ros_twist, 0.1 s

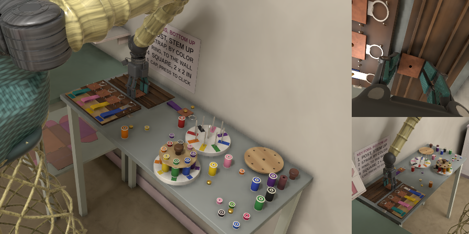R 725 69 27, 0 -1 -100, 99 -16 0, 63. Base. Camera -363 -900 905, 68 46 -57, 60 -79 7

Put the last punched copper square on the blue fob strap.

twist: {linear: {x: 0.000, y: -0.003, z: 0.004}, angular: {x: 0.00, y: 0.00, z: 0.00}}
gripper: {position: 0.052}
cmd_vel: {linear: {x: 0.000, y: 0.000}, angular: {z: 0.00}}
